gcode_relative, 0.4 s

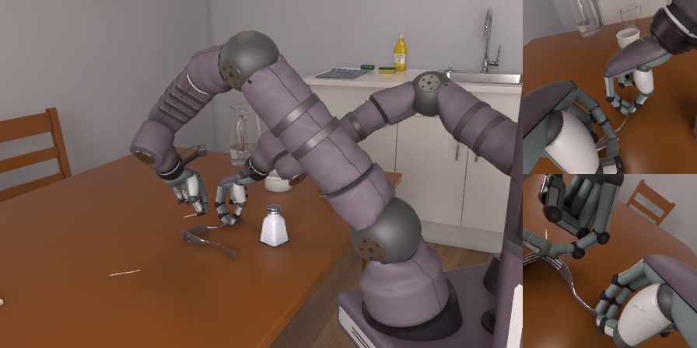R 589 333 18, 2 13 -99, 82 56 9, 0, tips 16 36 139, 24 48 140, 6 46 139, -9 37 58, -23 35 52. L 530 406 67, -13 -33 -93, -95 31 3, 0, tips 17 -34 121, 18 -45 123, 7 -37 68, -9 -35 59, -23 -35 54. Camera -632 621 540, 91 -28 -30, -30 -95 -3

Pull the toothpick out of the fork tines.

T1 G91 G1 X-0.3 Y0.1 Z4.2
T1 M100 (thumb) -0.8 -0.4 1.0
T1 M100 (middle) 0.0 0.2 1.1
T2 G91 G1 X-39.6 Y66.0 Z-13.3 A10.9 B-5.2 C-10.4 S0.0
